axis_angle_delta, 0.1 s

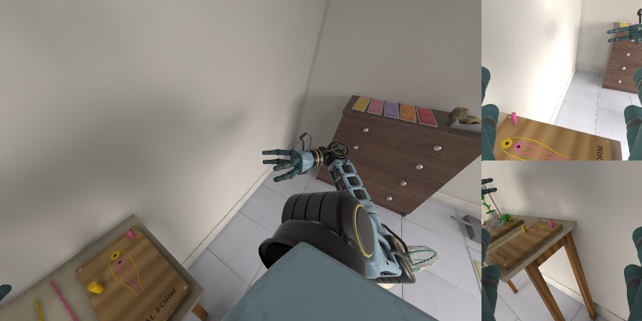R 250 -464 178, 72 69 -7, 65 -71 -29, 112, tips 19 -66 131, 19 66 131, -19 66 131, -19 -66 131. L 381 77 234, 22 -97 -7, -97 -23 4, 112, tips 19 66 131, 19 -66 131, -19 -66 131, -19 66 131. Base. Head -55 40. Camera 101 -75 535, 44 -63 -64, -82 -57 0

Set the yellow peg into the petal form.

right position: 0.0 0.1 0.1; rotation: -0.98 -0.15 -0.09 0.1
left position: 0.0 0.1 0.0; rotation: -0.95 -0.12 0.30 0.1
base: 0.6 -1.4 -1.2
